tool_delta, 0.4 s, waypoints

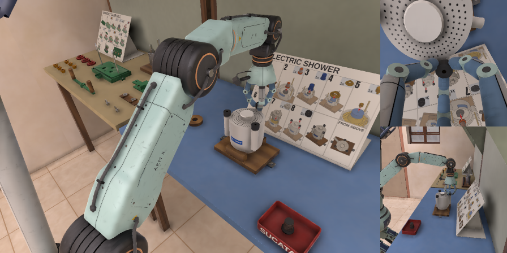R 184 486 737, 0 100 0, 12 0 99, 19, tips 0 -17 146, 16 8 146, -15 9 145. Camera 658, -6 60 80, 99 11 0

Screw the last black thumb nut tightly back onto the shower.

R500501502500500596485t500519490i476487485m523486485
